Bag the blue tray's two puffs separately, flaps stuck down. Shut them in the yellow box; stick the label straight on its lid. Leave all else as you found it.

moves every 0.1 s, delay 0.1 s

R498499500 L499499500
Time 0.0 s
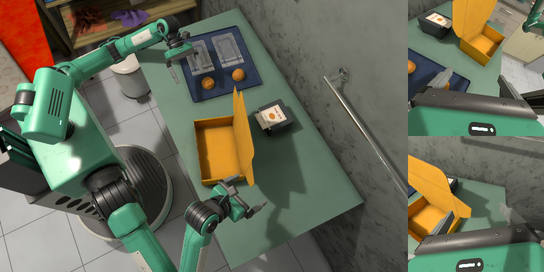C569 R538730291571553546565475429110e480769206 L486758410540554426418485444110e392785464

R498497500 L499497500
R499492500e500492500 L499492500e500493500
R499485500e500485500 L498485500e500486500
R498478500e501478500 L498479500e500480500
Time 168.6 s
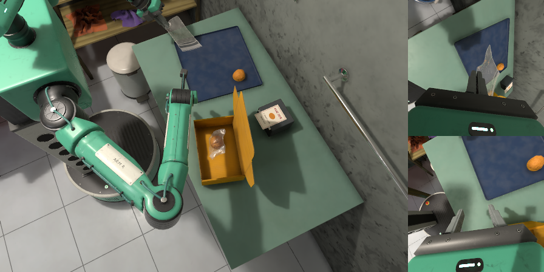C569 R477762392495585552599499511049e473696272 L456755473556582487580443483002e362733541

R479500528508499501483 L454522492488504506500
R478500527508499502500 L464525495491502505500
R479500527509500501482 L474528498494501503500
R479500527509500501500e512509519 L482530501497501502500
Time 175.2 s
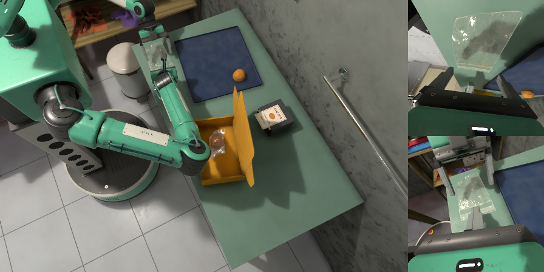C569 R451784440476560576596500530000e493715317 L446787455521580444594500535108e357749535

R501499497e505479508 L502510485503498502500
L502509487
L502506490502499501500
L500503495
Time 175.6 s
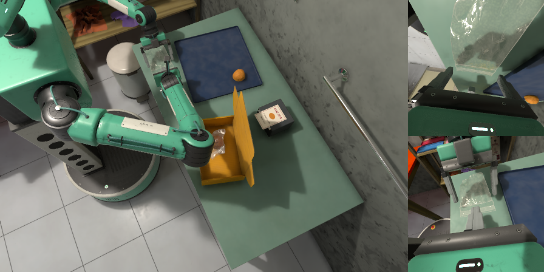C569 R452784439472559576594500534000e494710319 L448790450520582447593501537108e360752532

hold
R499499500
hold
hold
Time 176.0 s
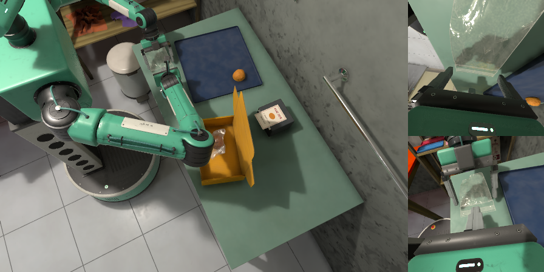C569 R452784439472559576594500534000e494710319 L448791449520583448593501537108e361752532

hold
L499503499
L499507499
L499509499
L499508500
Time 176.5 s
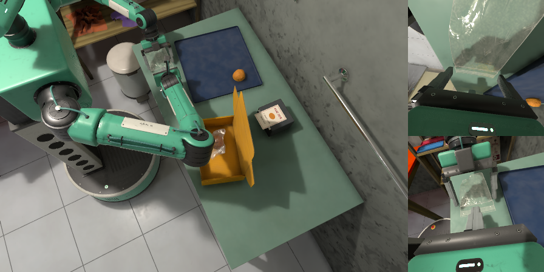C569 R452784439472559576594500534000e494710319 L448793449520583448593501537108e361753531

L499505500
hold
hold
L499501499500500500490
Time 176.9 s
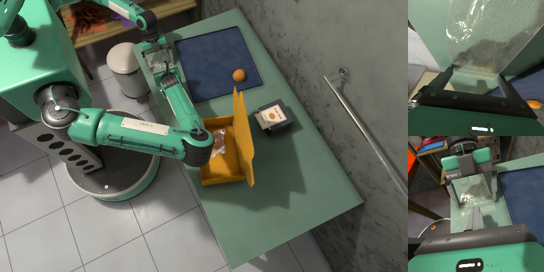C569 R452784439472559576594500534000e494710319 L448795449521583448593501537108e360754531

L499501499500500500490
L499501500500500500490
L499501500501500500490
L499501500501500500490
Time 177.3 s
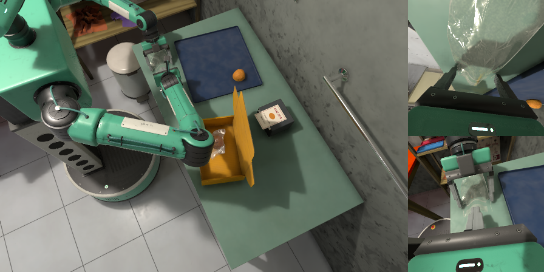C569 R452784439472559576594500534000e494710319 L448795449521582447593501537092e360754531

L499501500500500500490
hold
hold
hold
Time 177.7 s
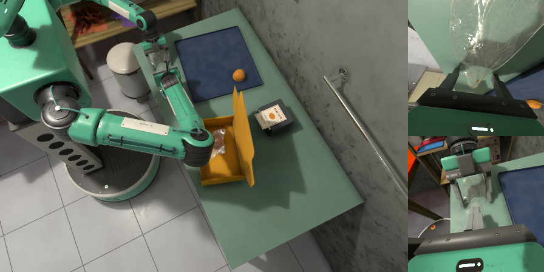C569 R452784439472559576594500534000e494710319 L448795449521582447593501537078e360754531

hold
R498497503502499500500
R497495506503499501500 L499501500501500500503
R496495510503498501500
R495497512503498501500
R494500513503498501500 L499501499500500500497
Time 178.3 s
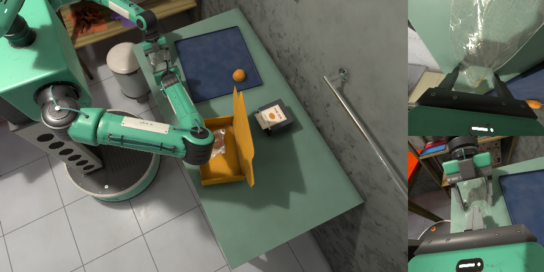C569 R451783442470556577593500536000e494709321 L448795449521583448593501537081e360754531

R494503511503498501500
R495506506503499501500
R498509502
R499510500
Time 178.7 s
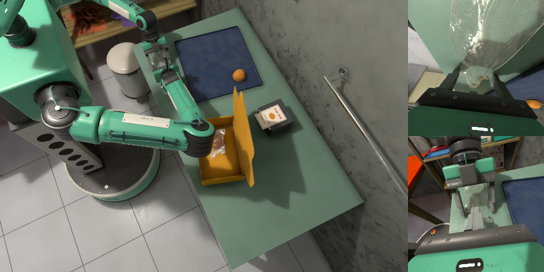C569 R449784446467552579592500538000e494711326 L448795449521582447593501537078e360754531

R499510500502500500500
R498509500 L499501500500500500503
R499507500501500501500
L499501500501500500497
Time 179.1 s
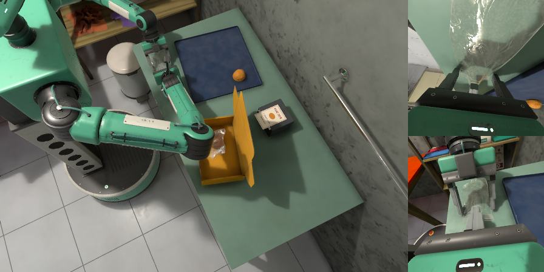C569 R449789447467550580592500538000e494716326 L448795449521582447593501537081e360754531

hold
hold
R499499499
hold
hold
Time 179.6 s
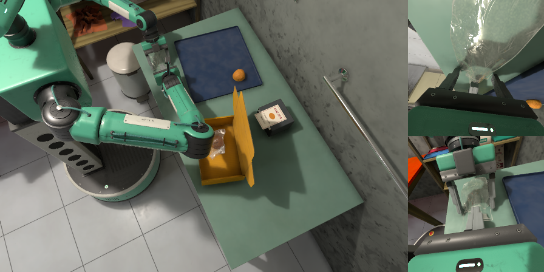C569 R449789447467550580592500538000e494716327 L448795449521583448593501537078e360754531

hold
L499501499500500500503
hold
L499501500500500500497
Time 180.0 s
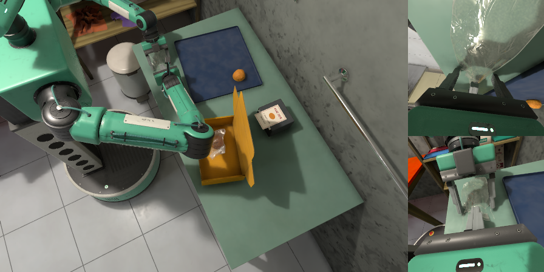C569 R449789447467550580592500538000e494716327 L448795449521583447593501537081e360754531

hold
hold
R499502500 L499501499501500500509
R499506500
R499508500
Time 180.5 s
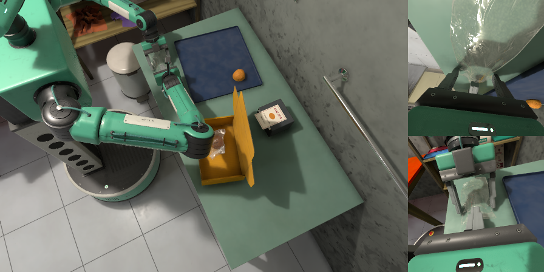C569 R449790447467550580592500538000e494716327 L448795449521583448593501538080e360754531

R499508500 L500501500500500500500
hold
hold
hold
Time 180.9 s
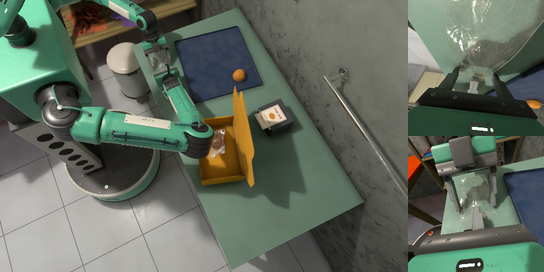C569 R449793447467550580592500538000e493718328 L448795449521583447593501537080e360754531

hold
hold
R498500501
R497500503
R497499504
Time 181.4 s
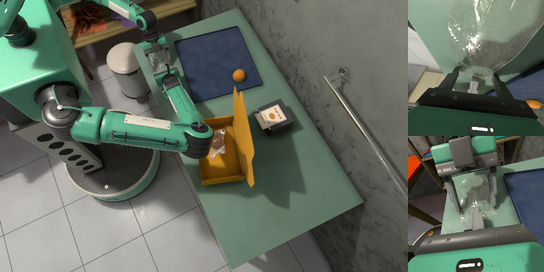C569 R449793447467550580592500538000e493718328 L448795449521583447593501537080e360754531

R497499505
R496500505
R496499505
R497499505
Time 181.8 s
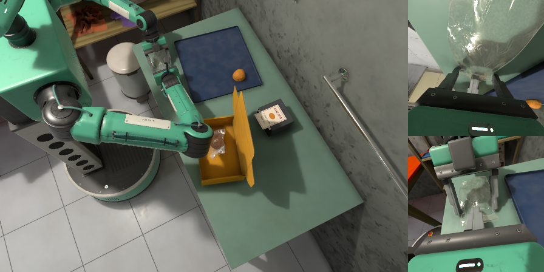C569 R448793450467550580592500538000e493721329 L448795449521583447593501537080e360754531

R497499504
hold
hold
hold
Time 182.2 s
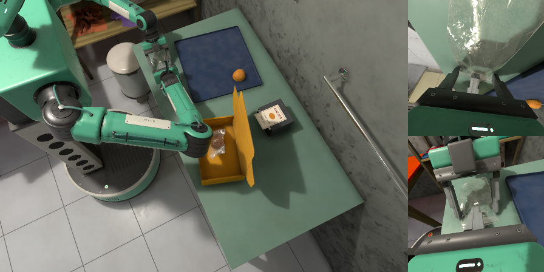C569 R447793451467550580592500538000e493722330 L448795449521583447593501537080e360754531

hold
R499499502501500500500
R498499504
R497500505501500500500
R497499505501500500500
R497499503
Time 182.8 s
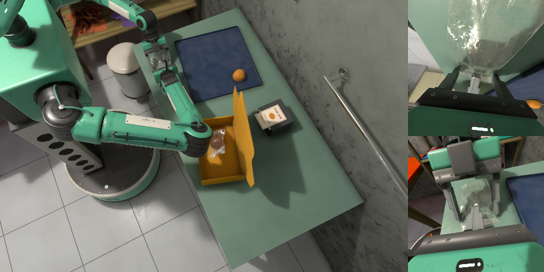C569 R447793453467549580592500538000e492724331 L448795449521583447593501537080e360754531

hold
hold
R499499499
hold
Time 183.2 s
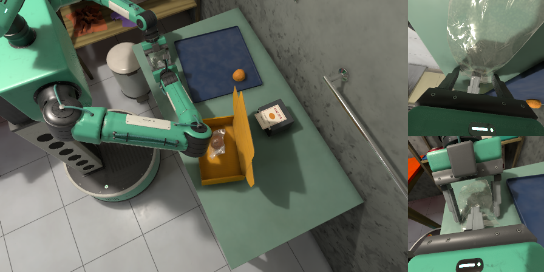C569 R447793453467549581592500538000e492724331 L448795449521583448593500537080e360754531

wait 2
R499501500
R499503501 L499501499500500501504
hold
L499500499500500500508
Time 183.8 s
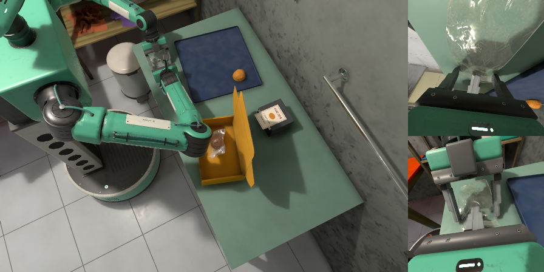C569 R447794454467549581592500538000e492725331 L448795449520583447593501537084e360754531

L499497499501500500500
L499494499501500500508
L500489498501500501500
L501485497502500501504
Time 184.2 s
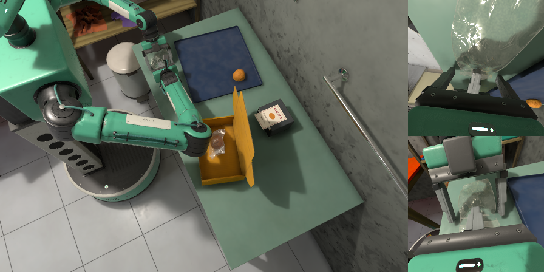C569 R446794454467549581592500538000e492725331 L448794449521583448593500537100e361753531

L501484496502500501500
L500488497502500501500
L500493498
hold
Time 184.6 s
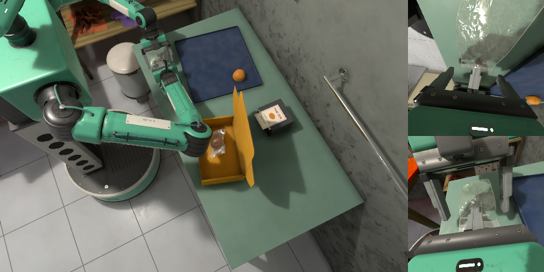C569 R447794454467549581592500538000e492725331 L448788448519585450593501538104e364752531

hold
hold
L500500497500500500487
L501500495501501500465
L502500494502501500500
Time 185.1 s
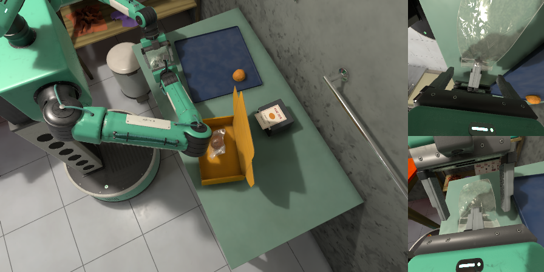C569 R446794454467549581592500538000e492725331 L448788447519585450593501538100e365752531

L503500493502501501477
L503501494502501501500
L502500495
L501500497
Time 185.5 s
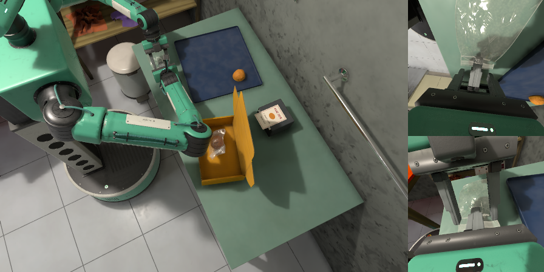C569 R447794454467549581592500538000e492725331 L450788445517586453593501536055e369753529

hold
L499503499
L499506500
L499510500
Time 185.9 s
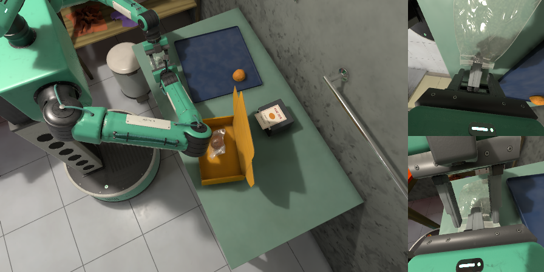C569 R447794454467549581592500538000e492725331 L450789444517586453593501536055e369753529

L499512499
L499511499
L500508500
L500505500
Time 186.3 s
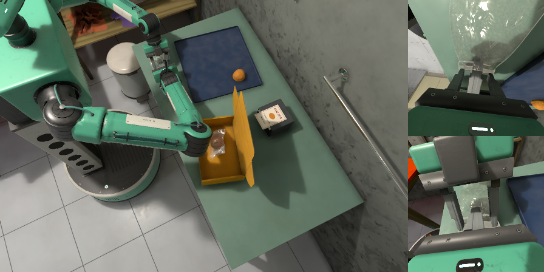C569 R447794454467549581592500538000e492725331 L450794444517586453593501536055e368755528

L499504499
hold
hold
hold
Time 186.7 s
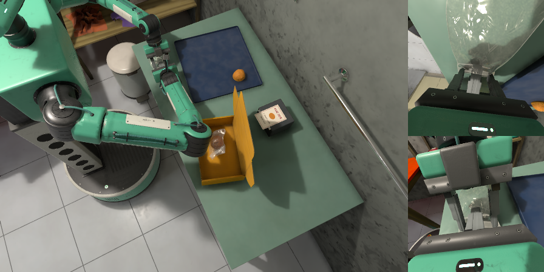C569 R446794454467549581592500538000e492725331 L450795444518586453593501536055e368755528

R499498500501501501500 L499502499
R499497501502502501500
R498495502503501501500
R497494503504501501500
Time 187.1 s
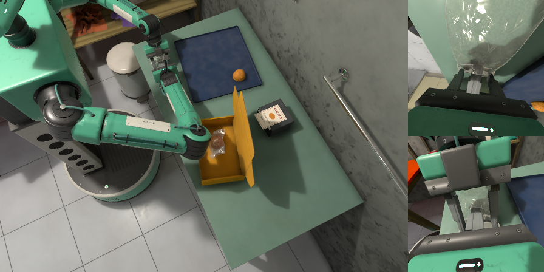C569 R446793454467546582593500537000e491728329 L450795444518586453593501536055e368755528

R498492504504500501500
R498492502503500501500
R499490502503500501500
R498491500503500501500
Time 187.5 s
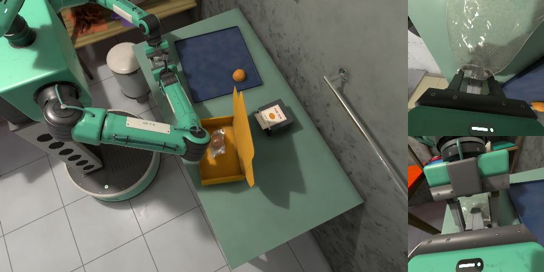C569 R446790455467542584593500537000e491729329 L450795444518586452593501536055e368755528

R498491500503500501500
R498493500
R499496500
hold
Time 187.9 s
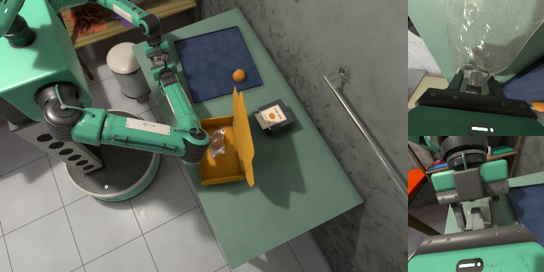C569 R446787455466539586593500537000e490729328 L450795444518586452593501536055e368755528

hold
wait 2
R500503498498500499500
R501507496496500498500
R503508490495500498500
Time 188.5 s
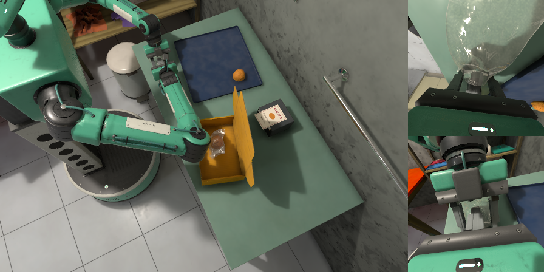C569 R446788455467541585593500537000e491728328 L450795444518586453593501536055e368755528

R505507485494500498500
R506503481495500498500
R506500479496501499500
R507498479496501499500e503482488
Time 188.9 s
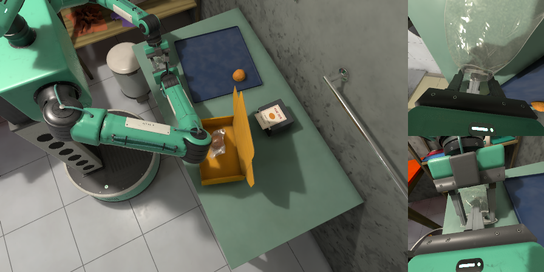C569 R449791448468549581593500536000e492723324 L450795444518586452593501536055e368755528

R507496480495502498500e502484487
R505495483495502498500
R504496486495503498500
R502497493
